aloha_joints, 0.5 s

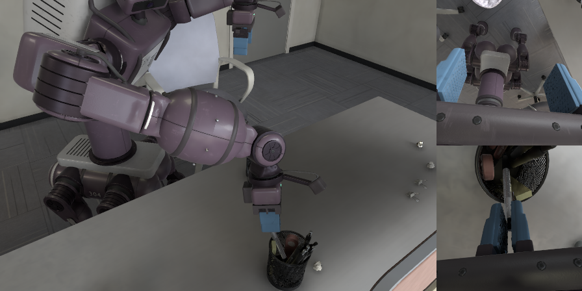R joints -44 125 56 94 -94 61 -148, 703 -502 136, 20 -27 -94, 0 -96 28, 9. L joints 135 49 -69 111 111 -96 95, 566 -19 344, 0 0 -100, 0 -100 0, 94. Torso joints 102. Camera 687 -953 662, -17 79 -59, 98 20 0
[2.353, 0.849, -1.207, 1.933, 1.939, -1.683, 1.651, 1.00, -0.760, 2.176, 0.978, 1.640, -1.644, 1.072, -2.588, 0.10, 0.102]

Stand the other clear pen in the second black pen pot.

[2.352, 0.849, -1.207, 1.934, 1.939, -1.683, 1.651, 1.00, -0.544, 2.017, 1.037, 1.854, -1.648, 1.345, -2.555, 0.00, 0.102]
